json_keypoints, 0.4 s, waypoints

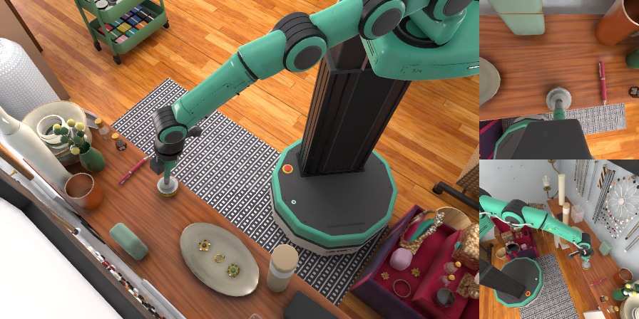R 218 -638 19, 6 -23 -97, -71 -70 12, 0. Camera 662 -446 918, -49 2 -87, 9 100 -3
{"arm": {"points": [210.7, -610.6, 135.3, 225.2, -630.8, 17.4, 211.1, -644.8, 19.8]}}

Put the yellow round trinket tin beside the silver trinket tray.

{"arm": {"points": [210.5, -605.5, 173.2, 224.2, -626.1, 55.3, 210.0, -640.0, 57.8]}}
